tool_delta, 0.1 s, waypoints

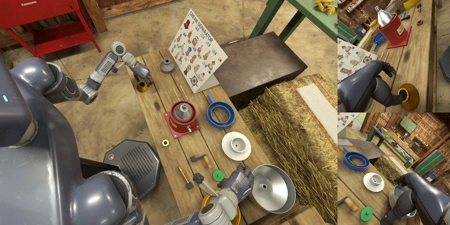R 237 648 8, 20 97 15, 77 -25 59, 96, tips 15 -12 123, 21 106 124, 4 106 125, -13 107 122, -28 104 102. L -164 783 542, 1 100 0, -90 1 44, 58, tips 15 -10 125, 24 -84 126, 6 -83 125, -10 -41 66, -21 -39 60. Base. Camera 864, -1 92 40, 100 1 0

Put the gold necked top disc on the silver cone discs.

R500500500 L493522516499500503501t500500500i500500500m500499500r500500500l500500500 B500500500
